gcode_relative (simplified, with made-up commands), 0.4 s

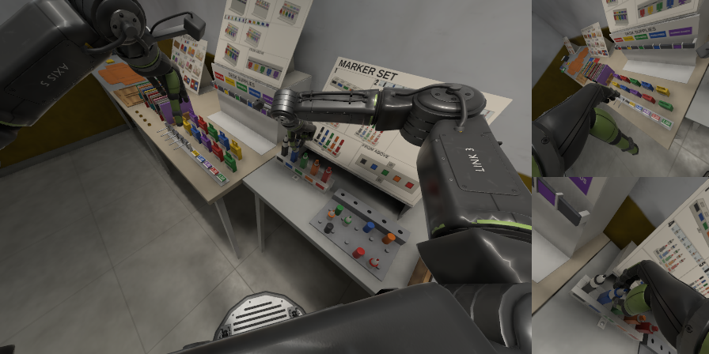R 573 -235 112, -2 -5 -100, 62 -78 2, 12, tips 15 33 124, 24 60 125, 5 60 125, -10 43 56, -22 42 51. L 555 99 300, 0 0 -100, -100 0 0, 96, tips 15 12 123, 21 -106 124, 4 -106 125, -13 -107 122, -28 -104 102. Base. Camera 100 -17 523, 64 -14 -75, -21 -98 0

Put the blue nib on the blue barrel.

T1 G91 G1 X0.4 Y1.2 Z-0.1 A0.5 B-0.6 C-34.8 S12.0
T1 M100 (thumb) -2.2 -15.1 4.2
T1 M100 (index) 1.3 8.2 2.2
T1 M100 (middle) -0.8 7.7 2.0
T2 G91 G1 X0.0 Y0.5 Z0.0
